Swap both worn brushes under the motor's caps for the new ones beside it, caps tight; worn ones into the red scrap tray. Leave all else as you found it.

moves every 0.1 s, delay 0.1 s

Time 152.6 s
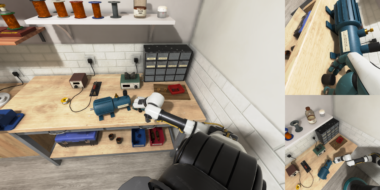C543 R500658381512591541404499529036t515521624i524572625m506572625r490540566l479539560e577611302 E454542

Rt500505500i500496500m500495500
Rt500504500i500496500m500495500
Rt500504500m500495500
Rt500504500i500496500m500495500
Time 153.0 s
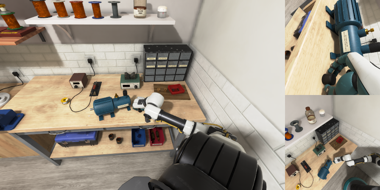C543 R500658381512591541404499529025t515527624i524567625m506566625r490540566l479539560e576612302 E454542

Rt500499500i500496500m500501500
Rt500507498i499499499m500497498r500500499l500500499
R500499499t501515496i499496499m500494497r500500497l500500498
R500498499l501500497
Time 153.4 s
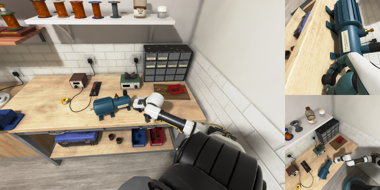C543 R500658381512591541404499529023t515527625i524565625m506564625r490540566l479539559e576612302 E454542

R499494499t501512497r500500497
R499489499t501512497i499494498m500493498r500500497l501500497
R499484499r500500497
R499481499t501513496i499494498r500500497l500500498
